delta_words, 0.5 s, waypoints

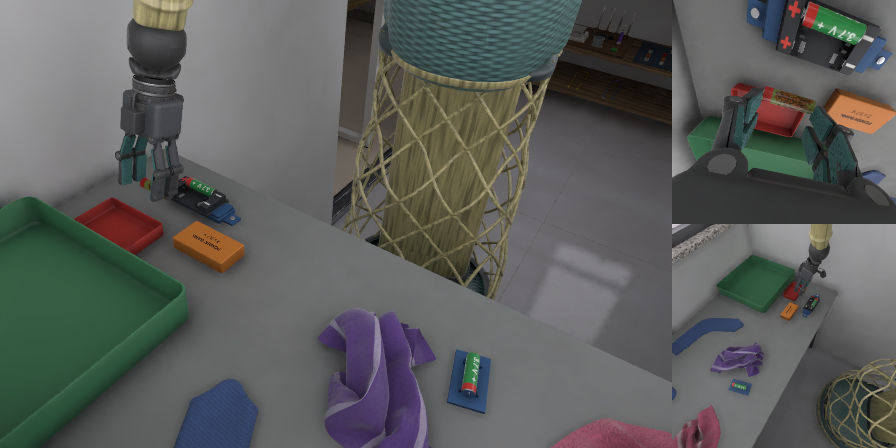R -283 539 750, -15 96 -22, 84 0 -54, 63. Camera 626, 4 63 77, 100 -6 0

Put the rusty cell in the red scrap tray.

R left 53 down 15 near 37 tipaway 0 close 11
